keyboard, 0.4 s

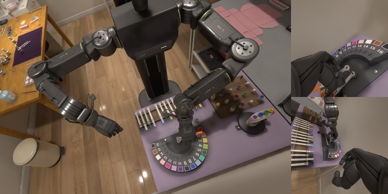R -257 595 190, 0 100 0, 91 0 -42, 10, tips 15 23 91, 15 56 91, 5 37 62, -8 34 55, -18 32 50. L 27 738 170, -14 99 -1, -23 -3 97, 0, tips 14 -29 90, 15 -47 91, 6 -37 59, -8 -34 52, -18 -33 47. Base. Camera 809, -18 86 48, 98 20 0

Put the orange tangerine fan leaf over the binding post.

L> d1 f3 s1
